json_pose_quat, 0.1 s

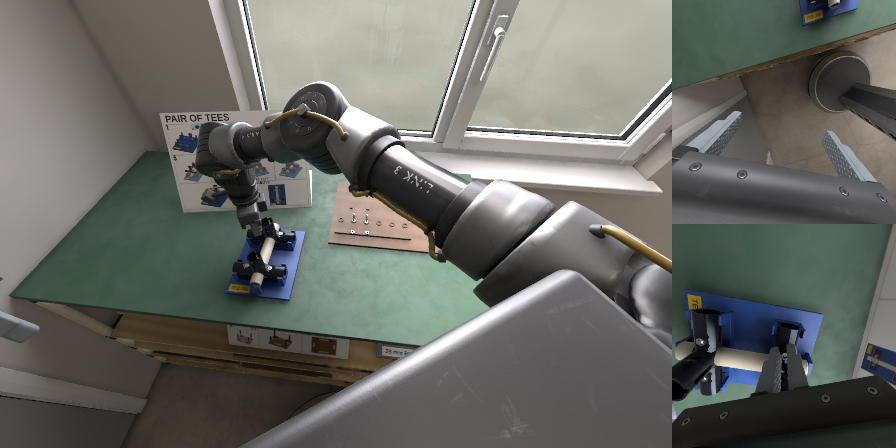R 624 -28 78, 0 0 -100, 99 -15 0, 10. L 420 291 334, 0 0 -100, -87 -50 0, 110. Base. Camera 119 -32 655, 57 -27 -77, -43 -90 0
{"right": {"position": [0.624, -0.028, 0.078], "rotation": [0.000, 0.758, 0.652, 0.000], "gripper": 0.010}, "left": {"position": [0.420, 0.291, 0.334], "rotation": [0.000, 0.866, -0.500, 0.002], "gripper": 0.110}, "base": [0.000, 0.000, 0.000]}

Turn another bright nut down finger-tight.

{"right": {"position": [0.626, -0.029, 0.078], "rotation": [0.000, 0.885, 0.465, 0.000], "gripper": 0.009}, "left": {"position": [0.420, 0.290, 0.334]}}
